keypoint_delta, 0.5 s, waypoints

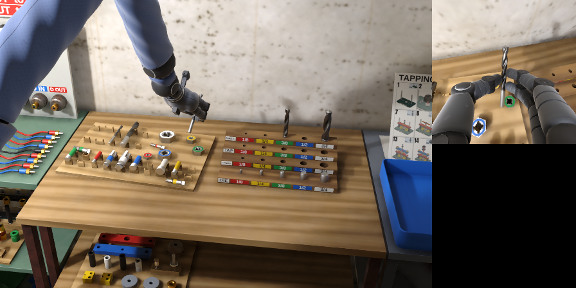R -62 821 1516, 28 70 66, 91 1 -40, 6, tips 0 -15 176, 15 13 178, -15 13 178. Base. Camera 967, 0 53 85, 100 -1 0

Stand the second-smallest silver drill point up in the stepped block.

R619532456567388539553388537t500513494i500490496m500490496 B500500500
